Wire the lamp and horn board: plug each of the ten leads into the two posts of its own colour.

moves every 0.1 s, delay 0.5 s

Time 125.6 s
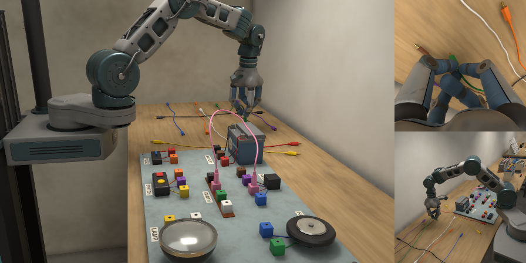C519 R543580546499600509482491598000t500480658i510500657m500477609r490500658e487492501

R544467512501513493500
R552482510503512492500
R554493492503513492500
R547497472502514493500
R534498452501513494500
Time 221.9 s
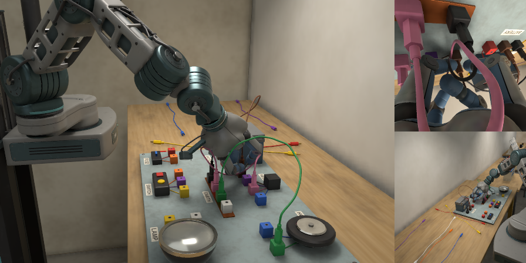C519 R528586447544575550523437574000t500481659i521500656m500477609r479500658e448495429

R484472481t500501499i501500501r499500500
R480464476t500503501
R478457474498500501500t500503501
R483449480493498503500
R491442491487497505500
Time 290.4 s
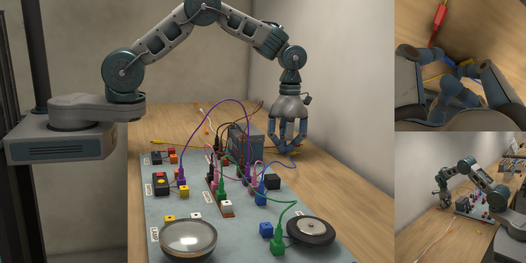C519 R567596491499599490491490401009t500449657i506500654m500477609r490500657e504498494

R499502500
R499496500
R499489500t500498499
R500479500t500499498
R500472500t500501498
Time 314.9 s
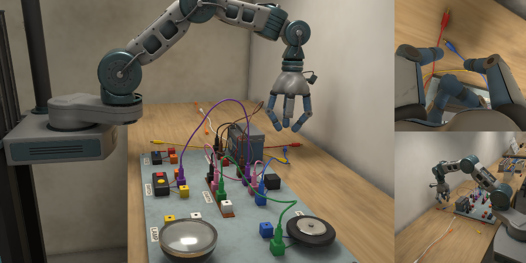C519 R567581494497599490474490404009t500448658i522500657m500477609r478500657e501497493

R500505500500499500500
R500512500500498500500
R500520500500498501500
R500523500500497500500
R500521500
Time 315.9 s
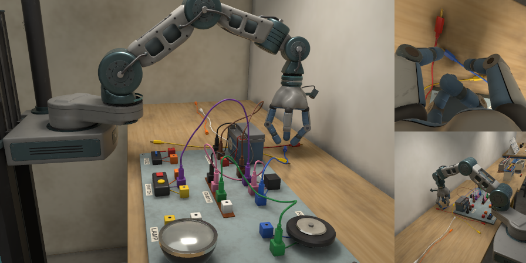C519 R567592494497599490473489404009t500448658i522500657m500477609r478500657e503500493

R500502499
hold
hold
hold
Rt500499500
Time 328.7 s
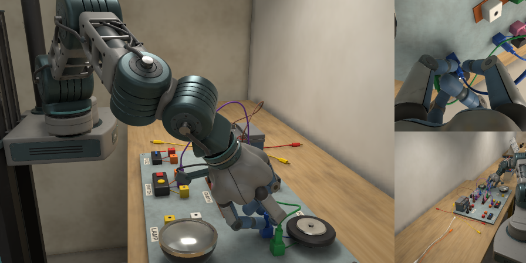C519 R532586387551581528572441537000t500480656i521500657m500477609r481500656e454505409

Rt500499501
Rr499500500
Rt500498501
R500500499
R498496498t500497500
R494490496
R487479492t500499499
R481471490t500501499i501500499
R476462487t500502500r499500500
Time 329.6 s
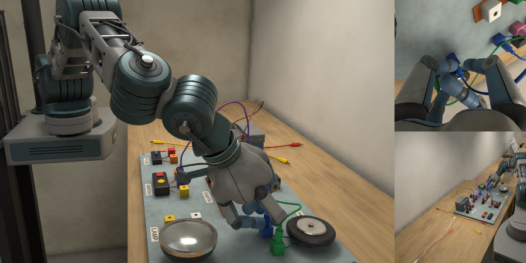C519 R532586387551581528572442537000t500480658i521500659m500477609r480500657e454505409

R475455486500502501500
R480449489499509505500
R488446496499517510500
R497447505500524512500
R504452511500529511500
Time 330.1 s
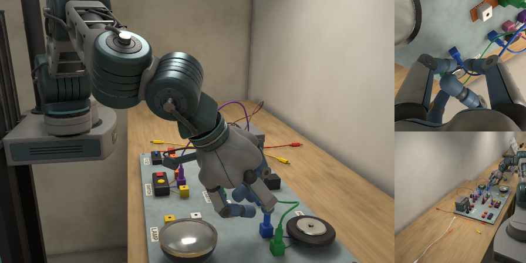C519 R524574382551581528572442537000t500479657i522500658m500477609r479500658e448501409

R510459522502533510500
R515467534505535509500
R519478545508535507500e505479545
R522489552510534505500
R523496555511533504500
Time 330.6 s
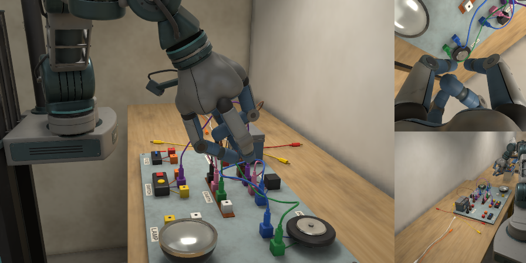C519 R519547380545589511588454509000t500480658i522500658m500477609r478500658e445487421

R524499557511532503500
R524500557511531503500
R523499556511531503500
R524500556510531502500
R524501556510531502500
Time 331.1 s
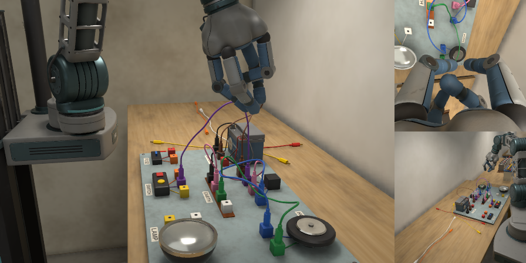C519 R528537403537593499579468448000t500480658i522500658m500477609r478500658e448476445

R523500556510531502500
R523500556509532502500
R524500556509532502500
R524499556509532502500
R523501555508532502500e524504523
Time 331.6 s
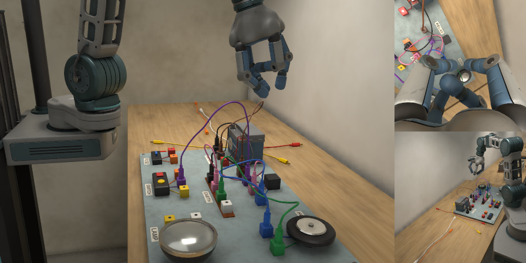C519 R540537430532595498542484411000t500480658i522500658m500477609r478500658e452474458

R524504555507532502500
R523511554507532503500
R522519552506533504500
R520530547504532506500
R518538542503530506500
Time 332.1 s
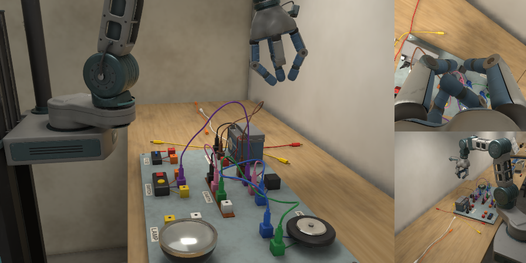C519 R554537463526597497479502402000t500480658i522500658m500477609r478500658e465475474

R516545537501528507500
R514549532500526507500
R514550530499525507500
R513549528498524507500
R511543524497520506500
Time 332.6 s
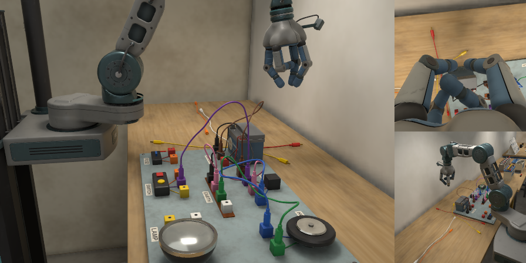C519 R564547487516599494432506427000t500480658i522500658m500477609r478500658e480479487

R508535520497516504500
R506524514498512503500
R504515509499508502500
R502508504
hold
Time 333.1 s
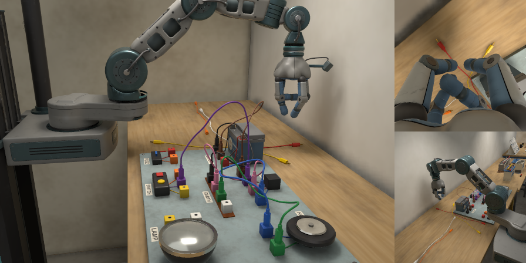C519 R571575505496599489405493469000t500480658i522500658m500477609r478500658e504499505

hold
hold
hold
hold
hold
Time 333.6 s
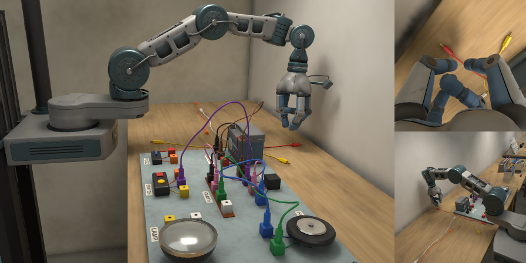C519 R573583509491599488402489482000t500480658i522500658m500477609r478500658e509508511

R501499499
hold
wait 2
Rt500482500
Rt500481500
Rt500480500
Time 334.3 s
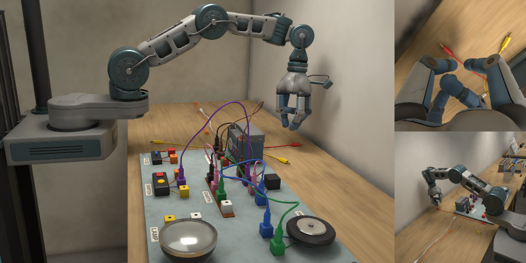C519 R573583509492599488402490482000t500480658i522500658m500477609r478500658e509508511

Rt500482500
hold
hold
hold
hold
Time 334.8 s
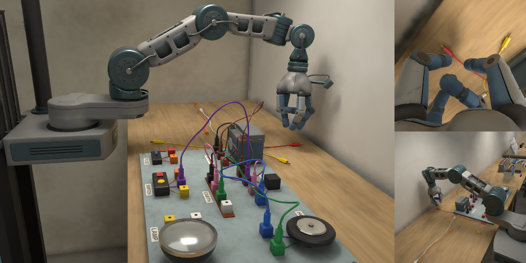C519 R573583509492599488402489482000t500461658i522500658m500477609r478500658e509508511

hold
R500506500
R500513500499501500500
R500520500
R500524502
R500521501
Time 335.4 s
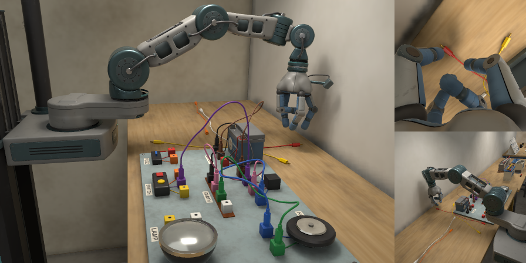C519 R573583509492599488402489482009t500449658i522500658m500477609r478500658e509508511

R500515500
R500512500
R500511500
Rt500500499e500503494
hold
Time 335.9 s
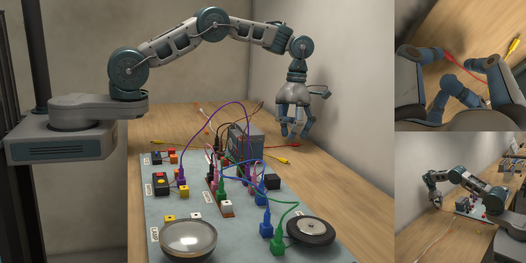C519 R573593509491599487402489483009t500449658i522500658m500477609r478500658e510510510

Rt500499499
R500502500t500499500
Rt500498501
Rt500497501i491500500r509500500
Rt500499501
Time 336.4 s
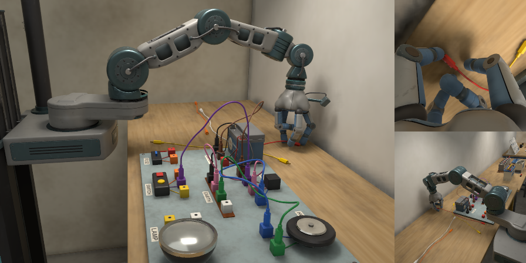C519 R573596509492599487402490483009t500449657i522500658m500477609r478500658e511511508

Rt500499502i490500500r510500499
Rt500500502i491500498r509500498
hold
hold
Rt500498499
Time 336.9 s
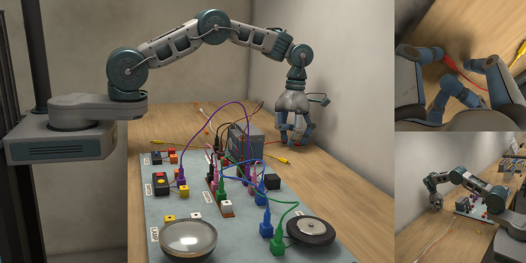C519 R573596509492599487402490483010t500448657i517500658m500477609r484500658e511511508

Rt500497498
Rt500497497
Rt500497498
hold
Rt500499502
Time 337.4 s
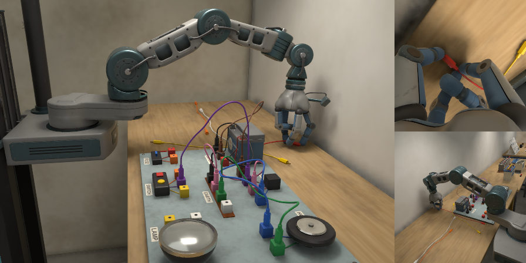C519 R573596509493599487402490483009t500449658i511500657m500477609r491500657e511511508

Rt500501504
R500500500t500503505
R499496500t500504504
R499490500t500504502
R499480500t500504499
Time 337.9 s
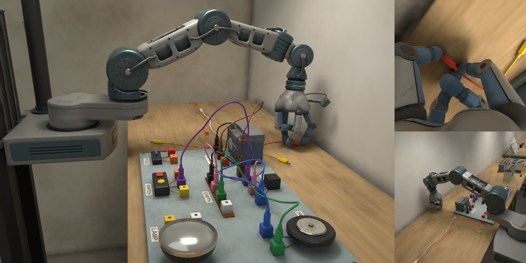C519 R573597509492599487402490483011t500447656i511500657m500477609r491500657e511511508

R500473500t500500496
R499476500t500497493
R499483500t500497497
R500491500t500498500
hold
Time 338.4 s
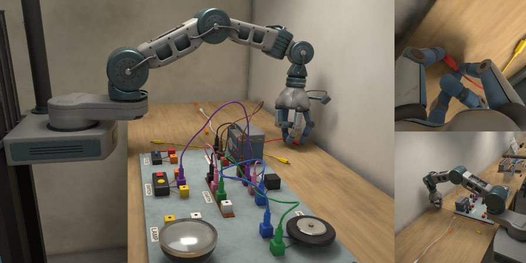C519 R573592509492599487402490483007t500451661i511500657m500477609r491500657e510510508

R499500500500500500500
R499500499t500500501
hold
hold
hold
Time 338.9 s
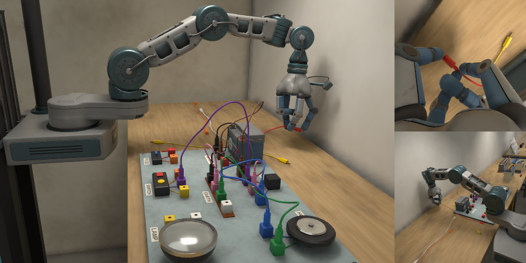C519 R573584509492599487402489483009t500448657i511500657m500477609r491500657e510509510

hold
hold
Rt500515500
Rt500519502
Rt500518503
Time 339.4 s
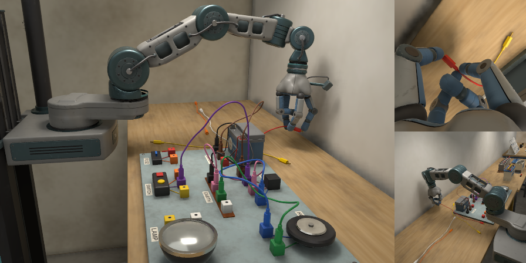C519 R573584509492599488402490483009t500448658i511500657m500477609r491500657e509508510

Rt500520499
Rt500523496
Rt500525493
Rt500525491
Rt500517493
Rt500502498
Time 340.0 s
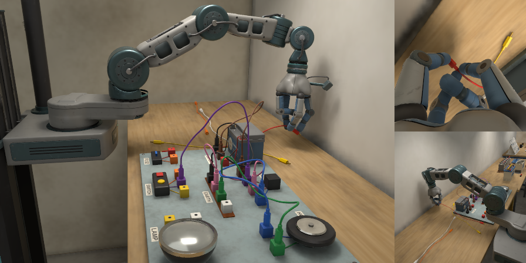C519 R573584509492599488402490483000t500469660i510500657m500477609r491500657e509508510

Rt500494500
Rt500492501
hold
Rt500496501
hold
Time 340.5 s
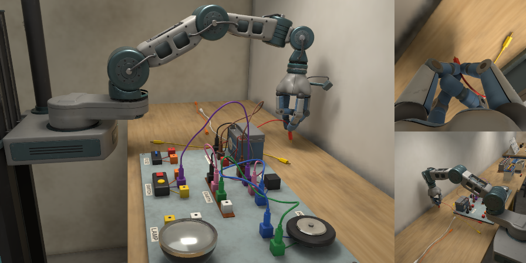C519 R573584509492599488402490483000t500489656i511500657m500477609r490500657e509508510

hold
R499494503501498499500
R498487506502495498500
R496476510503492497500
R495467515504488496500
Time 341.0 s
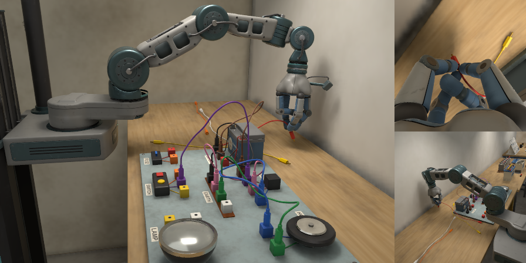C519 R573584509492599488402490483000t500480657i510500657m500477609r490500657e509508510

R493457521505484495500
R492451525506481493500
R490450530506479492500
R489453535506478492500
R487461542505477493500
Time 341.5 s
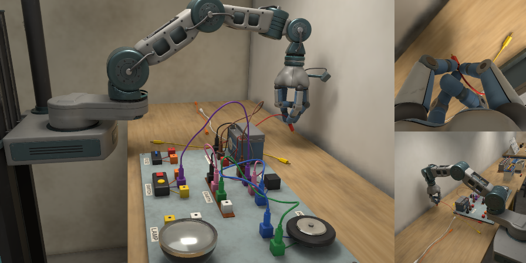C519 R572575514497600491404495471000t500480657i510500657m500477609r490500657e504500508

R486470548504477494500
R484480554503478494500
R483488557502479495500
R483492558502479495500
R483493558502479494500
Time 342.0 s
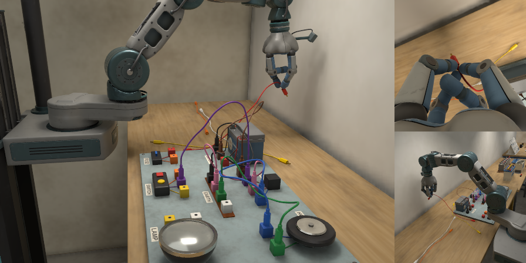C519 R567550531513599503423512437000t500480657i510500657m500477609r490500657e490486507

R483493558502480494500
R483493558501480494500
R484493558501480493500
R483493558501480492500e494505524
R482493557501481492500
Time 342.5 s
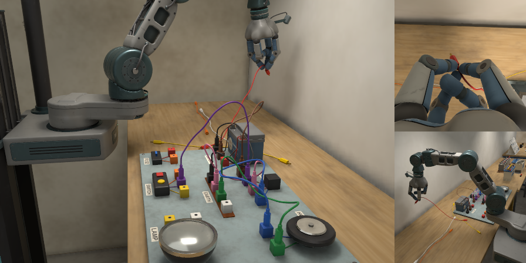C519 R558543562521597513456521413000t500480657i510500657m500477609r490500657e483483516

R483493557500481492500
R483493558500480491500
R482494555499479490500
R480495537496474489500
R479497514493469488500
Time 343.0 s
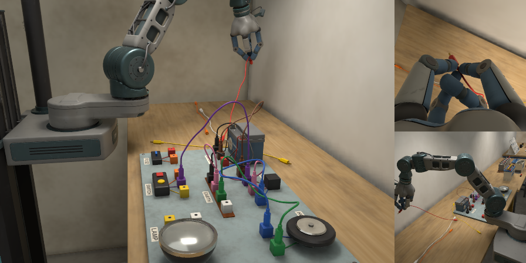C519 R549539593526594523493525404000t500480657i510500657m500477609r490500657e480485529

R483500480492471489500
R489503452492476492500
R493505439491480495500
R494506437491482496500
R492506439491482497500
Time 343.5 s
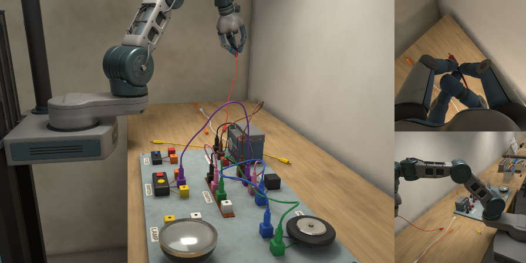C519 R539537616531590530541516410000t500480657i510500657m500477609r490500657e474486540

R492505439491481497500
R493505438491481497500
R493506439491482497500
R493506439491482498500
R494506439491482498500e486497462
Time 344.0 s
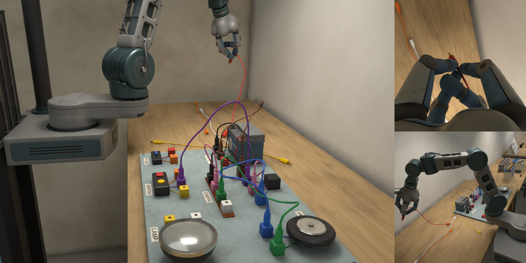C519 R534539587530591528573497431000t500480657i510500657m500477609r490500657e467476515

R494506440491481498500
R493506439492481498500
R493506440492481498500
R493506440492481498500
R493506440492481498500
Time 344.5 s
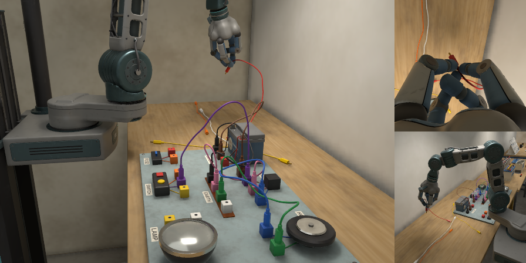C519 R530542554527593523591483462000t500480657i510500657m500477609r490500657e458473493

R493505440492481498500
R493505440492481498500
R494506440492481498500
R494507440493482498500
R493509440494483497500
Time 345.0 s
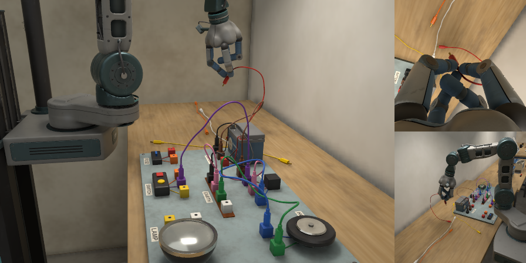C519 R526546522524595519597475499000t500480657i510500657m500477609r490500657e447472477

R493514441497487493500
R493518443501490490500e479500481
R492521449504494488500
R493524458505498488500
R496526473504500491500
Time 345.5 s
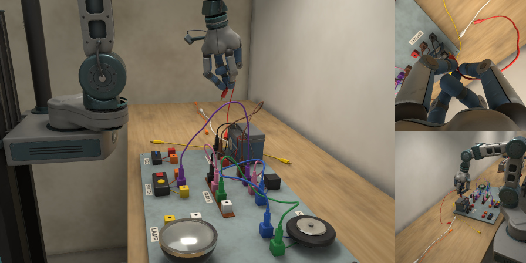C519 R523549490523596515590473534000t500480657i510500657m500477609r490500657e438472468

R498529486503500495500
R499531494
R500530498
R500524500
R500517500
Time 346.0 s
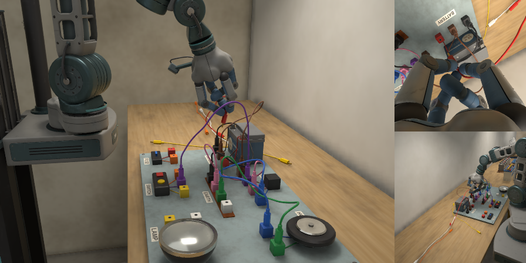C519 R520561466539589523579454540000t500480657i510500657m500477609r490500657e431472460

R499509500
hold
hold
hold
hold
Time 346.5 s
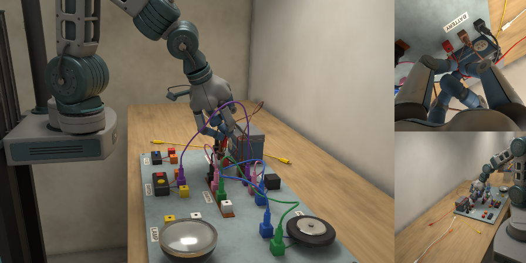C519 R520575464541588524579453540000t500480657i510500657m500477609r490500657e438473457

hold
R500500501
hold
hold
hold
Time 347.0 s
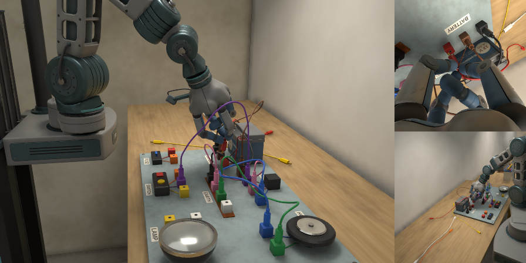C519 R519576464541588524579453540000t500480657i510500657m500477609r490500657e438473457

hold
hold
hold
hold
hold
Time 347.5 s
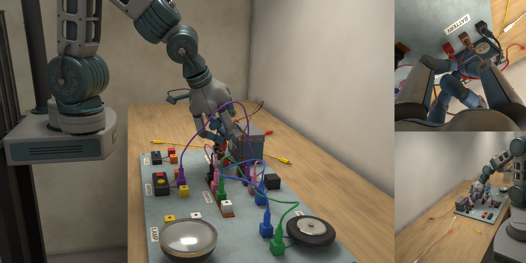C519 R519576464541588524579453540000t500480657i510500657m500477609r490500657e438473457

hold
hold
hold
hold
hold
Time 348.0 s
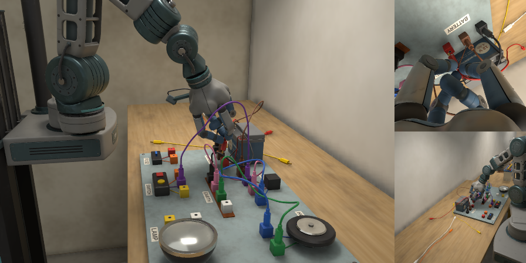C519 R519576464541588524579453540000t500480657i510500657m500477609r490500657e438473457

hold
hold
hold
hold
R500501500501500497500
